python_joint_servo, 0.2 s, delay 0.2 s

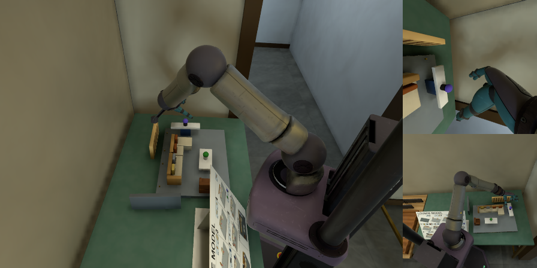R joints -10 55 -28 89 123 -32 -117, 577 -248 173, -36 -55 -75, 84 -54 -1, 96, tips 15 -10 124, 23 102 125, 6 103 125, -10 41 65, -21 39 59. Torso joints 795. Base. Camera 112 560 889, 31 -67 -68, -89 -45 4
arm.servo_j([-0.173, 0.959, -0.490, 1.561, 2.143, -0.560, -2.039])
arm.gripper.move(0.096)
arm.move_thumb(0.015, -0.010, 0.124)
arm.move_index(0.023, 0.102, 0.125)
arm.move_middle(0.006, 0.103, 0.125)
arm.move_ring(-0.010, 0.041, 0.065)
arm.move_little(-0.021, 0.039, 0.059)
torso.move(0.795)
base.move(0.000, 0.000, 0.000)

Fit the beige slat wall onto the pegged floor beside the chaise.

arm.servo_j([-0.188, 0.929, -0.500, 1.607, 2.085, -0.387, -2.013])
arm.gripper.move(0.056)
arm.move_thumb(0.015, 0.011, 0.124)
arm.move_index(0.023, 0.079, 0.125)
arm.move_middle(0.006, 0.081, 0.125)
arm.move_ring(-0.010, 0.041, 0.066)
